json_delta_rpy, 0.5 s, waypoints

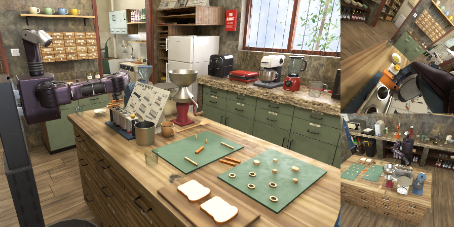R 504 131 1099, 0 -1 -100, -3 100 -1, 10, tips 13 26 104, 20 49 105, 5 49 106, -8 36 47, -18 35 42. Base. Camera -87 -1324 1537, 54 77 -33, 82 -58 -1

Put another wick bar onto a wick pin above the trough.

{"arm": {"position": {"x": 0.0, "y": 0.0, "z": -10.0}, "rotation": {"roll": 0.1, "pitch": -0.2, "yaw": 0.0}, "grip": 0.00, "thumb": {"thumb_x": 1.6, "thumb_y": 12.0, "thumb_z": -3.7}, "index": {"index_x": -0.9, "index_y": -5.3, "index_z": -1.8}, "middle": {"middle_x": -0.4, "middle_y": -5.8, "middle_z": -2.4}, "ring": {"ring_x": -0.1, "ring_y": -0.7, "ring_z": 0.8}, "little": {"little_x": 0.5, "little_y": -0.9, "little_z": 0.7}}, "base": {"forward": 0.1, "left": -0.3, "turn_left": 0.0}}
